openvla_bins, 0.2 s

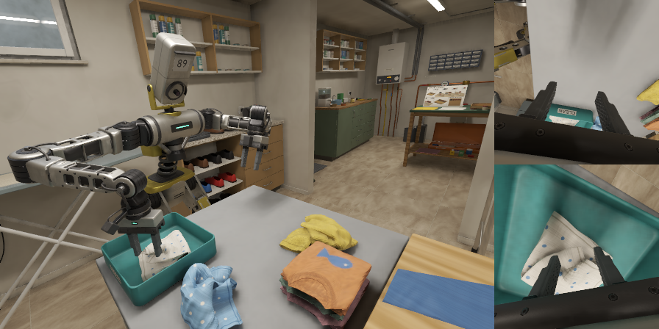R -280 245 642, 7 95 32, -99 3 13, 52. L 10 4 901, -17 98 7, 71 17 -68, 60. Base. Camera 460, -7 -95 -31

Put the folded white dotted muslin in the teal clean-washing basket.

129 128 128 129 134 130 113 128 128 128 128 128 128 139 128 128 128
